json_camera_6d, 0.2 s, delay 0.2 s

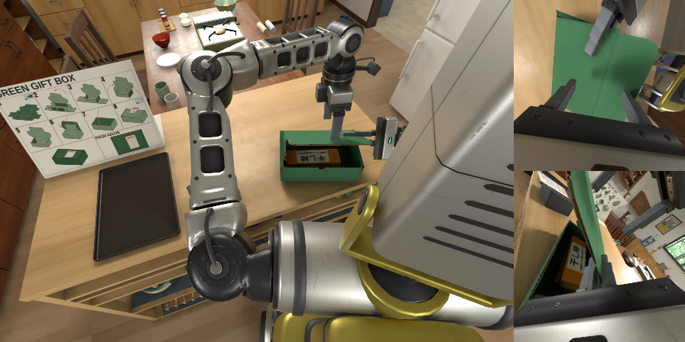R 263 -98 694, -93 -8 37, -5 -94 -33, 9. L 196 -123 631, 11 69 72, -1 72 -69, 82. Base. Camera 662, -5 -58 -81
{"right": {"position": [0.263, -0.098, 0.694], "rotation": [-0.372, 0.326, -0.869, -0.049, -0.942, -0.333], "gripper": 0.009}, "left": {"position": [0.196, -0.123, 0.631], "rotation": [0.994, -0.070, -0.081, -0.006, 0.720, -0.693], "gripper": 0.082}, "base": [0.000, 0.000, 0.000]}

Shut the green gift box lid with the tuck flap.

{"right": {"position": [0.263, -0.097, 0.694], "rotation": [-0.369, 0.325, -0.871, -0.047, -0.942, -0.331], "gripper": 0.000}, "left": {"position": [0.225, -0.103, 0.641], "rotation": [0.998, -0.033, -0.044, -0.006, 0.723, -0.691], "gripper": 0.082}, "base": [0.000, 0.000, 0.000]}
